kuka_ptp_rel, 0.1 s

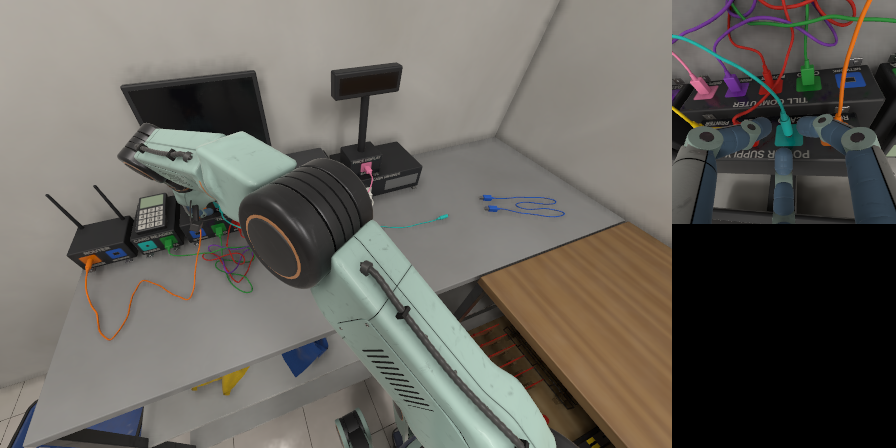R joints -33 40 56 -31 60 -8, 633 298 141, 44 -14 -89, 59 79 17, 28, tips 0 -22 146, 20 11 147, -19 11 146. Torso joints 153. Base. Head -21 47. Camera 57 182 603, 64 -24 -73, -35 -94 0

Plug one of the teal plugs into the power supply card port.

PTP_REL {A1 -0.34, A2 -1.53, A3 4.07, A4 -3.24, A5 -3.77, A6 -2.48}
GRIP(28.3)
